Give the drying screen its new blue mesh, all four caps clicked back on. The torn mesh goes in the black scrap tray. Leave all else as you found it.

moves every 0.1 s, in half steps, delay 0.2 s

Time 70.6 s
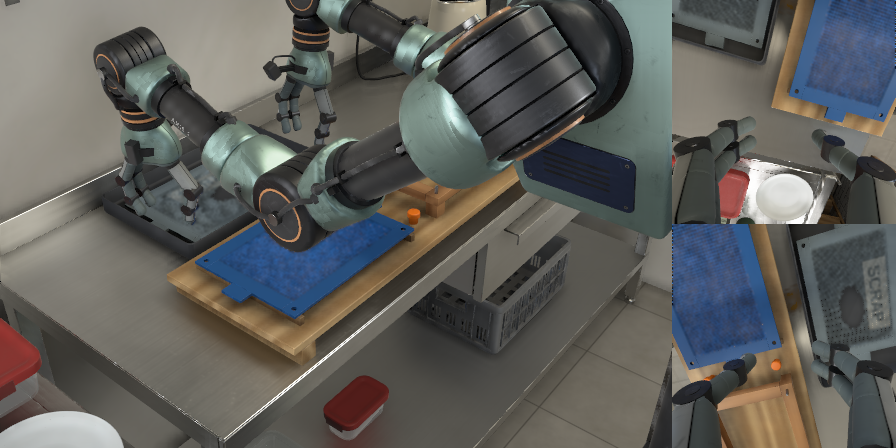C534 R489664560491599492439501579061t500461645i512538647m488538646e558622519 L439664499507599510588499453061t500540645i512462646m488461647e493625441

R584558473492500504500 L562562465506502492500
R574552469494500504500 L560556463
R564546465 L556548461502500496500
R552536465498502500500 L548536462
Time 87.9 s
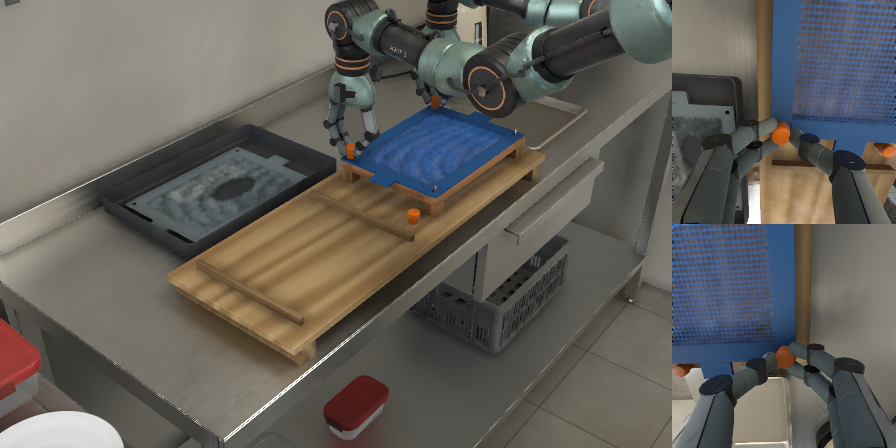C534 R548676627500600499424501565010t500485645i512513646m488510646e616618583 L505677576500600500576500435009t500513645i512485646m488488646e558617516

Rt500527485i500479490m500480490
hold
R502496500t500521490i500484493m500484493 Lt500479489i500517493m500516493
R502502500t500507497i500494498m500495498 Lt500493497i500506498m500506498
R502506498t500499500i500501500m500501500 Lt500501500i500499500m500499500
R504506498t500498500i500502500m500502500 Lt500502500i500498500m500498500
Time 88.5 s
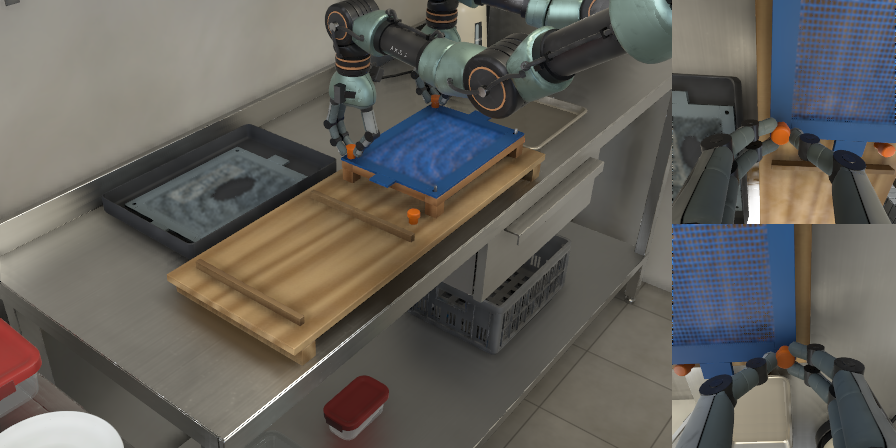C534 R548676627500600500424500565010t500485645i512513646m488511646e616617584 L505677576500600500576500435010t500513645i512484646m488487646e558617515

Rt500497500i500503500m500503500 Lt500503500i500497500m500497500
Rt500497500i500504500m500504500 Lt500504500i500497500m500496500
Rt500487500i500514500m500517500 Lt500513500i500488500m500486500
R502496498t500489500i500516500m500519500 Lt500513500i500485500m500486500
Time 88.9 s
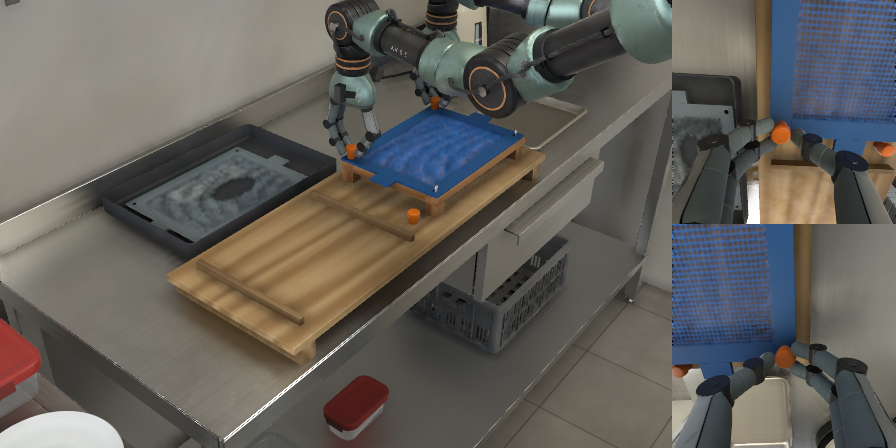C534 R548677627500600500424500565017t500481645i512517646m488514646e616617584 L505677575500600500576500435017t500517645i512480646m488484646e558617515

R504494500i500510500m500512500 L500494496i500490500m500490500
R514492510 L488494482i500498500m500496500
R528494522i500499500 L472494466i500503500
R532494528i500499501m500499501 L464496458i500503500
